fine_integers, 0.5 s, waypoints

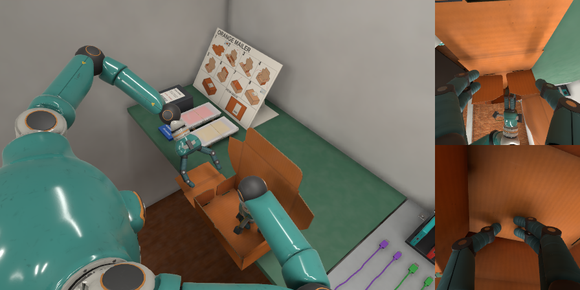R 474 -137 23, 21 3 -98, -29 96 -3, 20, tips 0 -19 145, 12 18 146, -12 18 147. L 447 100 57, 10 -70 -70, 98 -4 18, 96, tips 0 57 146, 12 -55 147, -12 -55 147. Base. Camera 84 -443 840, 43 57 -70, 81 -59 2
47386,-13710,2260,-4306,28995,51,2017,0,-1921,14538,1152,1784,14637,-1151,1829,14690,44749,9992,5674,18115,16106,-5606,9560,0,5737,14555,1152,-5545,14668,-1152,-5521,14686,0,0,0

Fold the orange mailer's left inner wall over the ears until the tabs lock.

47407,-13771,1014,-4327,28986,-148,3337,0,-1942,14582,1152,4256,15217,-1152,1887,14671,44478,11185,6494,19233,13941,-4528,8592,0,5132,14568,1151,-5209,14665,-1151,-5350,14685,-15,0,1
